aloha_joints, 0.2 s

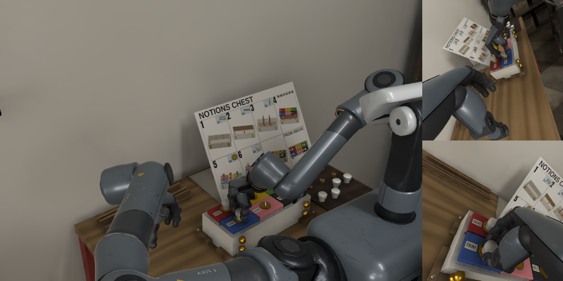R joints 104 49 -105 129 56 -75 121, 496 -1 118, 0 0 -100, 99 -17 0, 20, tips 17 27 124, 25 64 125, 6 64 125, -13 42 57. L joints 90 116 -83 136 125 -50 -28, 438 260 210, 1 0 -100, -52 85 0, 66, tips 17 -6 124, 27 -88 125, 6 -88 125, -13 -40 67. Torso joints 591. Base. Camera -333 623 936, 73 -47 -50, -54 -84 0
[1.577, 2.029, -1.450, 2.376, 2.182, -0.880, -0.487, 0.68, 0.017, -0.006, 0.124, 0.027, -0.088, 0.125, 0.006, -0.088, 0.125, -0.013, -0.040, 0.067, 1.814, 0.856, -1.830, 2.258, 0.970, -1.304, 2.108, 0.21, 0.017, 0.027, 0.124, 0.025, 0.064, 0.125, 0.006, 0.064, 0.125, -0.013, 0.042, 0.057, 0.591, 0.000, 0.000, 0.000]

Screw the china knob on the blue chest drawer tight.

[1.576, 2.027, -1.451, 2.374, 2.183, -0.879, -0.488, 0.69, 0.017, -0.006, 0.124, 0.028, -0.088, 0.125, 0.006, -0.088, 0.125, -0.013, -0.040, 0.067, 1.815, 0.691, -1.748, 2.120, 1.235, -1.572, 2.450, 0.06, 0.018, 0.036, 0.121, 0.025, 0.058, 0.124, 0.006, 0.060, 0.124, -0.013, 0.042, 0.057, 0.591, 0.000, 0.000, 0.000]
